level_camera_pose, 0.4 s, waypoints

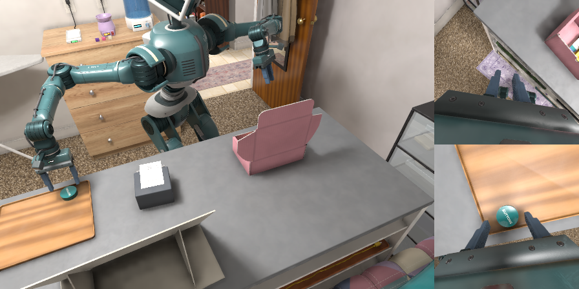R -558 744 652, 7 98 -21, -94 0 -35, 74. L 216 644 1160, 30 93 -22, -60 0 -80, 26. Base. Camera 805, -2 66 75, 100 3 0
R361686413507598479406500465074 L554661540530593478440500420026 B500500500

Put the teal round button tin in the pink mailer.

R361696413507598479407499464074
